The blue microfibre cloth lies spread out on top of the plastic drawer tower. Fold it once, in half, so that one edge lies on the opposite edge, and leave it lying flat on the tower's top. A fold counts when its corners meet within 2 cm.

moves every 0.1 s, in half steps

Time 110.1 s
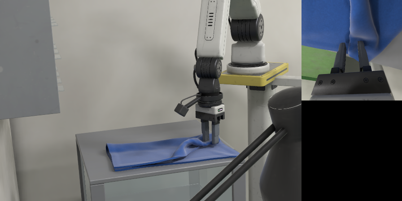C514 R535611575500600500432500573022

R487504515
R492508510
R495510505
R498510502
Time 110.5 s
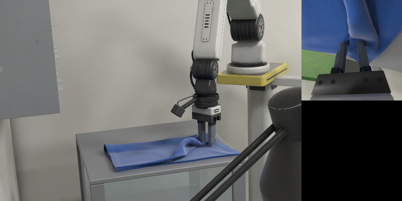C514 R534612576500600499432500573021

R500508502
hold
hold
R500506500500500498495
R500504500
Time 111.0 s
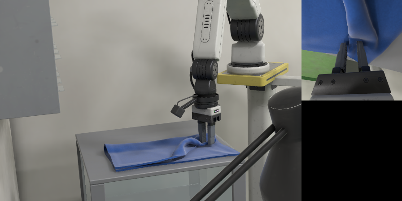C514 R534612576500600499432500573017

R500504502500500500495
R500504500500500500495
R502504500500500500496
R502504500500500500497
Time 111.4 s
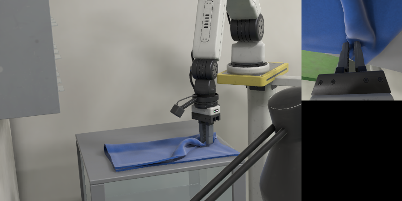C514 R533612577499600500432500574008

R502504500500500498497
hold
R502506500500500500497
hold
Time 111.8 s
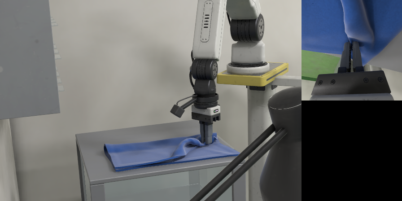C514 R534612577499600500432500574004

R502504500
R502502500
R502492500
R500478502500500498504
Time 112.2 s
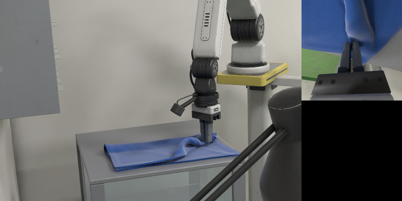C514 R534610577500600500432500573004

R498462509
R491450516
R483454528
R477464537
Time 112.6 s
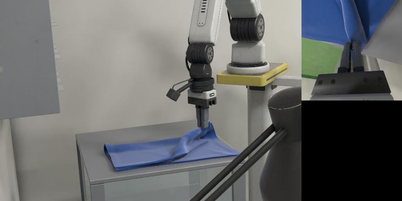C514 R531601581500600499432501574004

R477480537
R481494530
R489500516
R495500507
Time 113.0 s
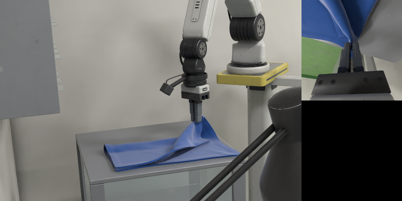C514 R528599587500600499432501574004

hold
hold
R492506512
R484514523500500502500
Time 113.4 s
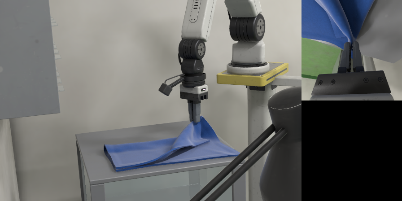C514 R527600589500600500432501573004

R479524530
R477528531
R482528524502502500500
R489524514
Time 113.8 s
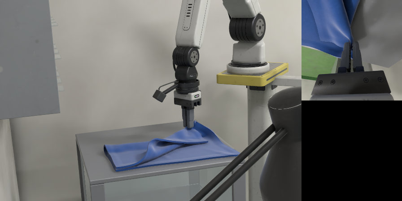C514 R523606594500600500433500574004

R493514507
hold
hold
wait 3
R500500500500500500518
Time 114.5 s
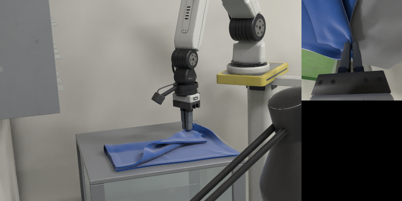C514 R522607595500600500433500574004

hold
hold
hold
R500492500
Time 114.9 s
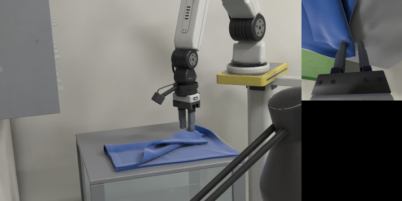C514 R522607595500600500433500574022

R500474500
R502458498500502500500
R506448491500508500500
R514452479500518500500
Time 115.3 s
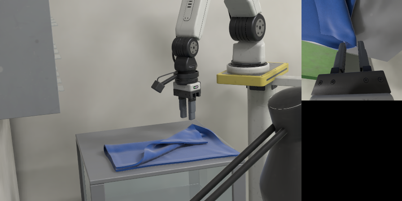C514 R523598593500600500436500577022

R522472465498526500500
R526498454498530500500
R529522450500532500500
R524536457500528500500
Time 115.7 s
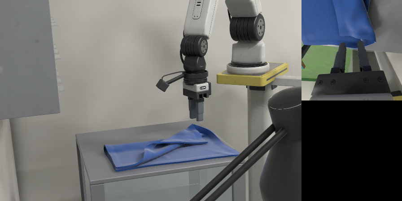C514 R529599584499600500455500589022

R515540473500520500500
R508532488500512498500
R503516495
hold
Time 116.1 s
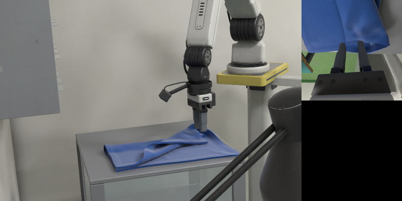C514 R530604581500600500462500592022

hold
hold
R502510498500502500500
R501520494500506500500
R500526492500508500500
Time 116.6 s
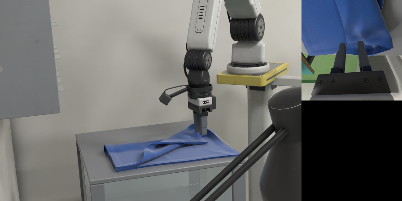C514 R530607580500600500464500593022

R501528494500510500500
R501526496
R502522498500504500500
R500516498
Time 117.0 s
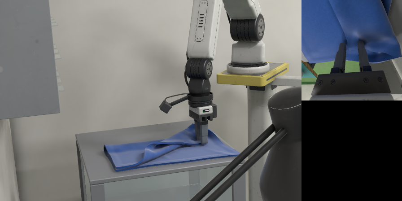C514 R530612579500600500469500595022

R500510500
hold
hold
R500502500500500500495
hold
